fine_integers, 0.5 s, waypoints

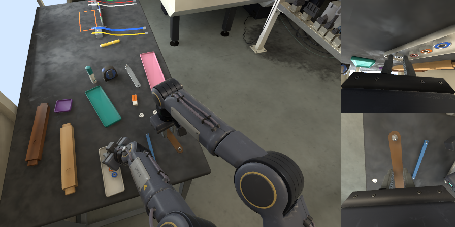R 651 -36 92, 0 0 -100, -37 93 0, 24. L 646 200 20, 46 55 -70, -77 64 0, 25. Base. Camera 318 19 714, 55 -11 -83, -18 -98 0
65072,-3616,9239,5993,-30839,-12,2419,64598,19979,2030,-10070,21595,4261,2495,0,0,0

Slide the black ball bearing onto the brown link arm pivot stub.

65063,-3616,9282,5992,-30839,-15,13,64611,19978,3348,-10066,21594,4257,0,0,0,0
